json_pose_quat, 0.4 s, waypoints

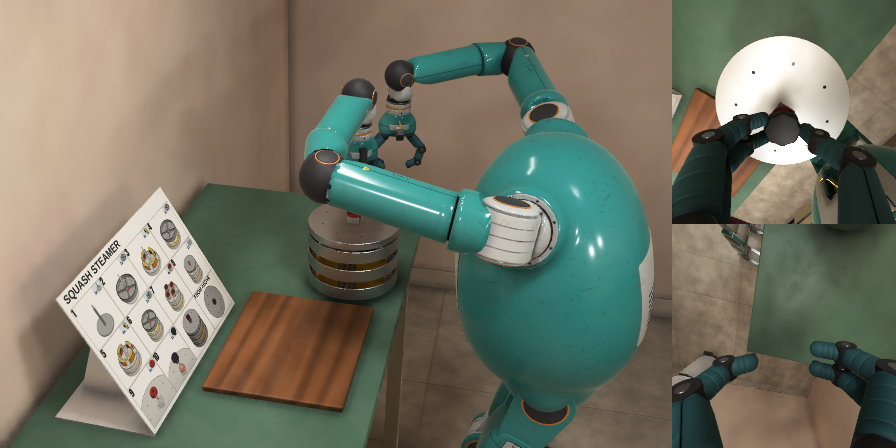R 397 -335 153, 0 0 -100, 90 43 0, 50, tips 0 -34 131, 12 33 132, -12 33 132. L 395 -46 207, 0 -1 -100, -76 -65 0, 30, tips 0 24 145, 12 -24 146, -12 -23 147. Base. Camera -160 1551 1097, 31 -82 -49, -93 -36 2
{"right": {"position": [0.397, -0.335, 0.153], "rotation": [0.001, -0.534, -0.845, -0.002], "gripper": 0.050, "thumb": [0.000, -0.034, 0.131], "index": [0.012, 0.033, 0.132], "middle": [-0.012, 0.033, 0.132]}, "left": {"position": [0.395, -0.046, 0.207], "rotation": [0.003, 0.909, -0.416, 0.002], "gripper": 0.030, "thumb": [0.000, 0.024, 0.145], "index": [0.012, -0.024, 0.146], "middle": [-0.012, -0.023, 0.147]}, "base": [0.000, 0.000, 0.000]}

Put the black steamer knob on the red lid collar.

{"right": {"rotation": [0.001, -0.534, -0.846, -0.004], "index": [0.012, 0.033, 0.131]}, "left": {"position": [0.395, -0.044, 0.207], "rotation": [-0.003, 0.638, -0.770, -0.001], "gripper": 0.016, "thumb": [0.000, 0.007, 0.139], "index": [0.012, -0.012, 0.143], "middle": [-0.012, -0.010, 0.143]}}
